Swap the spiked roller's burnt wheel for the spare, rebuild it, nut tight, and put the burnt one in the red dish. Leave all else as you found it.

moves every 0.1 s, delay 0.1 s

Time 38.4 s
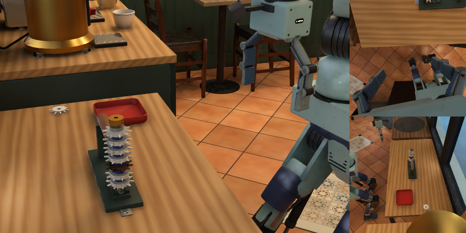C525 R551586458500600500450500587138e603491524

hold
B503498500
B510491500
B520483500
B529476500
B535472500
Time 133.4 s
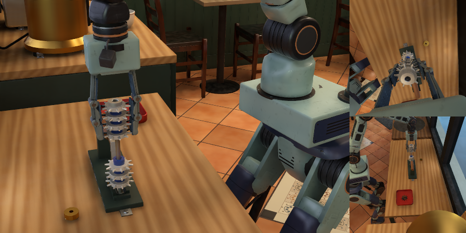C525 R476606465500600500405500470056e539502516

R501527500
R500522500
R500514501
R500508501
R500505500
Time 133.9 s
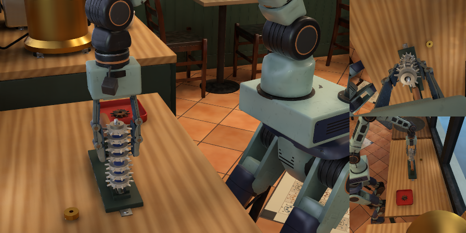C525 R476617465500600500405500470056e535505513

hold
hold
R500501500500500500514
hold
hold
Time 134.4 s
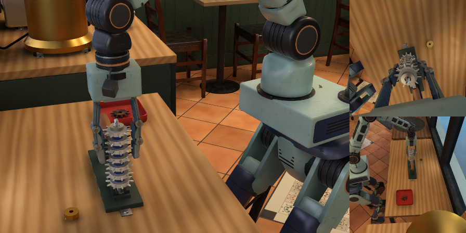C525 R476618465500600500405500470061e535505513

hold
R500496500
R500490500
R500478500
R500465500
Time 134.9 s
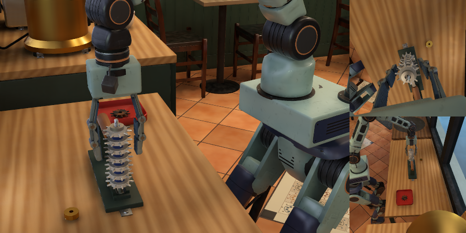C525 R476615465500600500405500470070e535505513

R499458500
R499457500
R494461495500499500475
R484466488500497500500
R473477482500497499500
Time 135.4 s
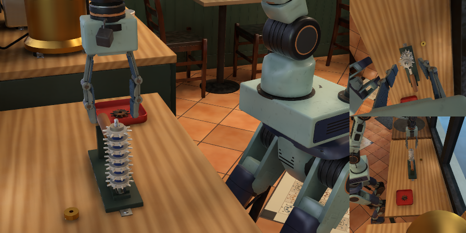C525 R474593463499600500405499469067e540501517

R467494478500497499500
R466512478500496500500
R470530480500496500500
R476542484500496501500
R483548488500497501500
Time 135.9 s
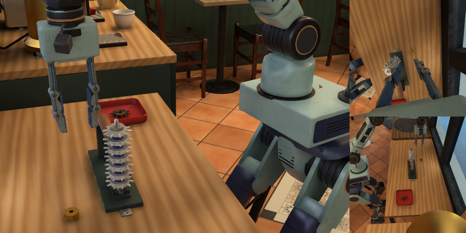C525 R458597453501600500407501462045e526513508

R488550492500497501500
R491552495500496501500
R495552497499496500500
R498550498499496500500
R498542499499497501500e493513492
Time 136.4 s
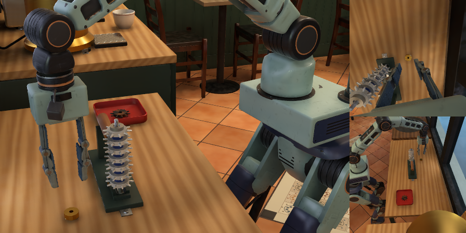C525 R453624449501600500410501456045e517525502

R499531499500498501500
R501519500
R500509500
R500503500
hold
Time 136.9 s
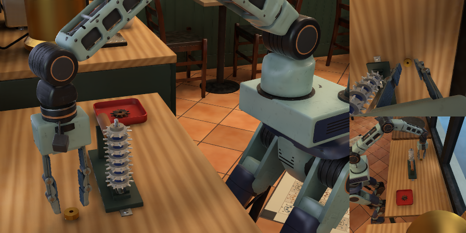C525 R452637449500600500411500454045e514530499

hold
R500500500
hold
R500502500
R500505500
R500509500
R500512500
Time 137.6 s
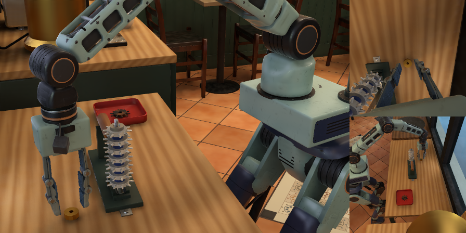C525 R452638449500600500411500454045e514531499

R500511500
R500507500
hold
hold
R500500500500500500460
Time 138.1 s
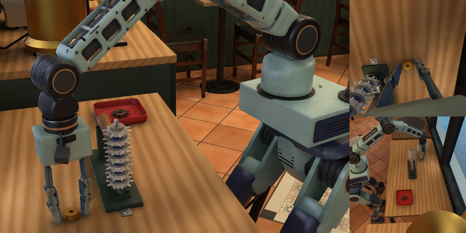C525 R452642449500600500411500454045e513533498

R500500500500500500460
R500500500500500500460
R500500500500500500466
hold
hold
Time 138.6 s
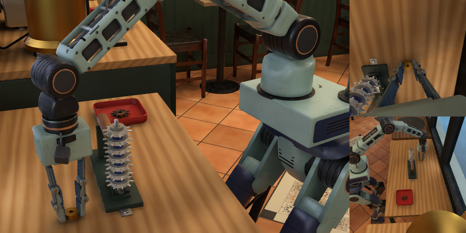C525 R452642449500600500411500454027e513533498

hold
hold
R500493500
R500484500500502500500
R501470500500505500500
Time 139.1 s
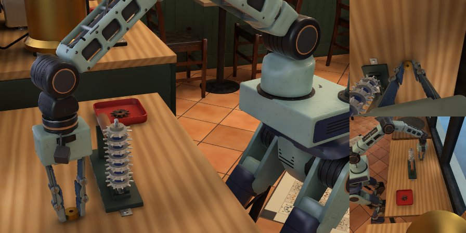C525 R452641449500600500411500454027e513532498

R501458501500508500500
R503451502500510500500
R504449503500511500500
R506450505500511499500
R509450506500511499500
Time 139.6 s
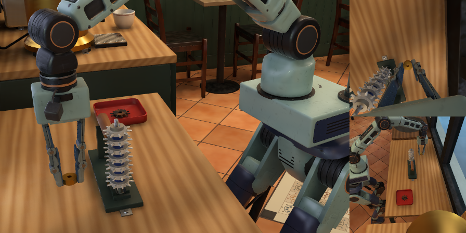C525 R453619449499600500405499468027e519522501

R513451509500511500500
R518453512501511500500
R524459516501511499500
R529468520500510499500
R533482523500510500500
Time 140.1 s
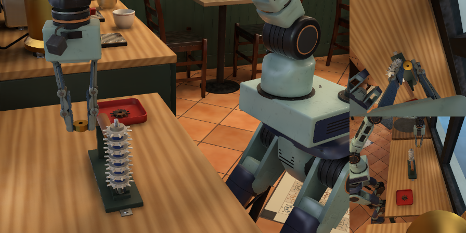C525 R462594455500600500401500488027e531509508

R534495523501509500500
R524507515501506499500
R511513507501504499500
R503512502
R500506501
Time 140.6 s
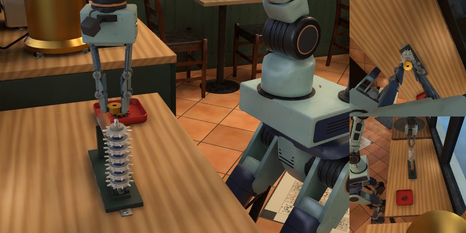C525 R476592465500600500400500502027e543500516

hold
R500501500
hold
hold
R500502500
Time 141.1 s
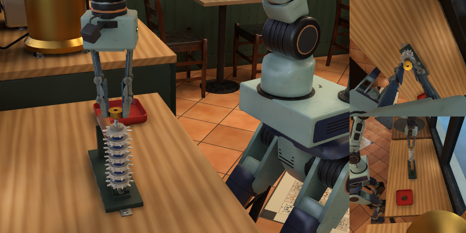C525 R476594465500600500400500503027e543500516

R500505500
R500507500
R500507500
hold
R500501501
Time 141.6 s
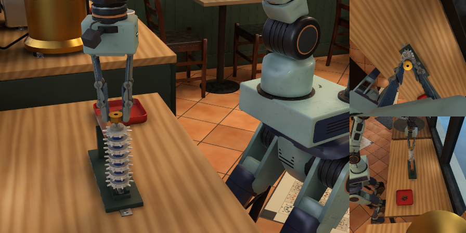C525 R476596464500600500400500503027e542500515

hold
hold
R500501501500522500500
R500501501500545500500
R500501501500553500500
R500501501500553501500
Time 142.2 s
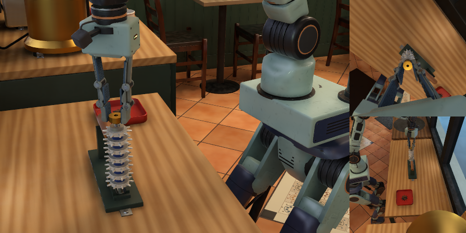C525 R476596464500600500406500534027e543500514

R500501501500553501500
R500501501500554500500
R500501501500554500500
R500501501501554501500
R500501500501554500500
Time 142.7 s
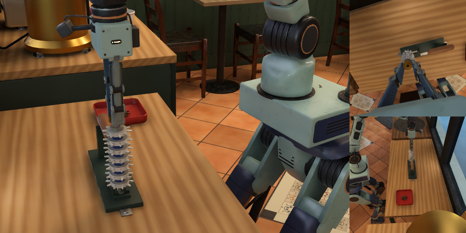C525 R476596464500600499478501598027e545500511

R500501501500554500500
R500501501501553501500
R500501500501553500500
R500501500500553500500
R500501501501554500500
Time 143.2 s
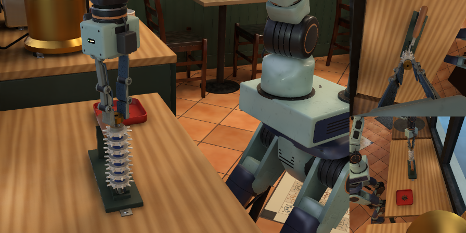C525 R476596464500600500571500571027e548501507

R500501500501553500500
R500501501501553501500
R500501500501553501500
R500501500500550500511
R500501500500531500500
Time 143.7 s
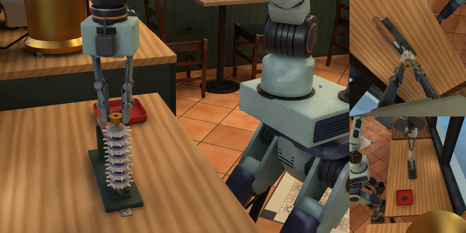C525 R476596464500600500598500478027e550502503

R500501500501511501500
R500500500
R500500500500496500500
R500500500500476499500
R500500500500456500500
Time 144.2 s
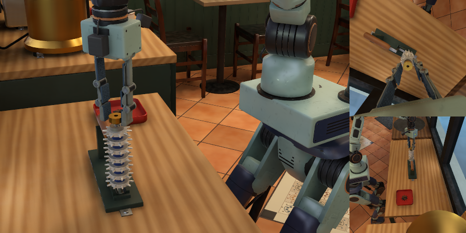C525 R476597465500600500589500454038e551502502

R500499500500446500500
R500499500500445500500
R499500500500445499500
R500500500500445499500
R500500500500445500500e497499505
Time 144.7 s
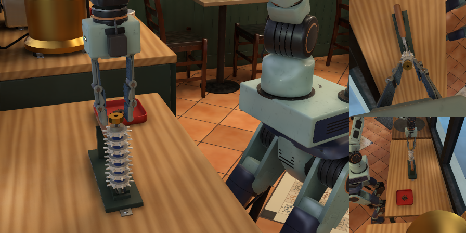C525 R476597465500600500589500545038e548501506

R500500500500444500500
R500500499500444499500
R500500500500445499500
R500500500500445500500
R500500500499444500500
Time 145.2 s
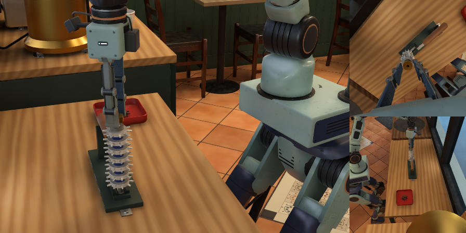C525 R476597464500600500506500600038e546501509

R500500500500444499500
R500500500500444499500
R500500500500445500500
R500499500500445500500
R500499500500445500500
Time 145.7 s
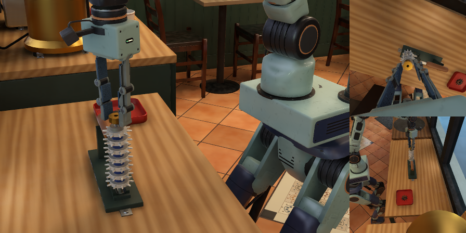C525 R476597464500600500416500555038e543500514

R500500500500444500500
R500501500500444500500
R500500500500444499500
R500500500500444499500
R500500500500444500500
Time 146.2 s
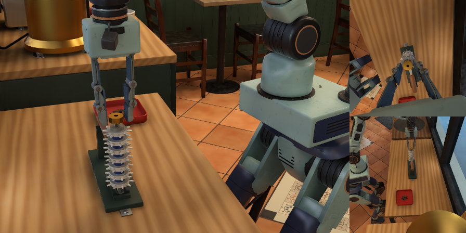C525 R476597464500600500411500455038e540501517

R500500500500444500500
R500500500500445500500
R500500500499445500500
R500500500499448500462e497500504
R500500500500465500500
